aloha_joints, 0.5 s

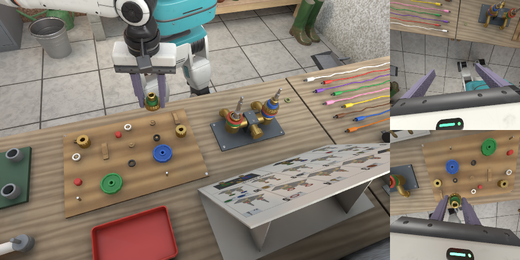R joints 112 67 -107 118 -81 88 -97, 393 -302 962, 0 0 -100, -55 -84 0, 42. L joints 144 50 -106 108 131 -104 59, 341 228 1179, 0 0 -100, 0 -100 0, 128. Torso joints 355. Base. Camera 771 -459 1429, -43 36 -83, 57 82 6
[2.517, 0.873, -1.850, 1.891, 2.284, -1.823, 1.026, 1.00, 1.947, 1.164, -1.872, 2.053, -1.419, 1.541, -1.699, 0.33, 0.355, 0.000, 0.000, 0.000]

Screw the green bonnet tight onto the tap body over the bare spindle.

[2.517, 0.873, -1.850, 1.892, 2.284, -1.822, 1.026, 1.00, 2.003, 0.930, -1.790, 1.865, -1.290, 1.623, -2.006, 0.25, 0.355, 0.000, 0.000, 0.000]
